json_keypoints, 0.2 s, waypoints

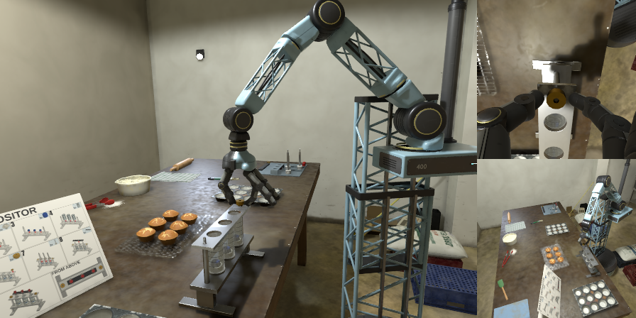R 102 -667 214, -1 -1 -100, 43 90 -1, 36, tips 0 -31 176, 30 124 158, 0 29 178, -30 124 157. Base. Camera 1129 -757 566, -98 8 -20, 9 100 -3
{"arm": {"points": [102.1, -666.4, 333.7, 89.5, -692.5, 213.9, 113.5, -641.6, 213.6], "thumb": [0.0, -30.9, 175.6], "index": [30.3, 123.6, 158.1], "middle": [0.0, 28.7, 177.9], "ring": [-30.3, 124.4, 156.8]}, "base": [0.0, 0.0, 0.000]}

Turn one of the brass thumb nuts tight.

{"arm": {"points": [102.7, -666.6, 333.7, 90.3, -692.1, 213.9, 113.9, -642.2, 213.6], "thumb": [0.0, -30.0, 175.5], "index": [30.3, 125.3, 157.3], "middle": [0.0, 27.9, 177.7], "ring": [-30.3, 124.6, 156.6]}, "base": [0.1, 0.0, -0.001]}
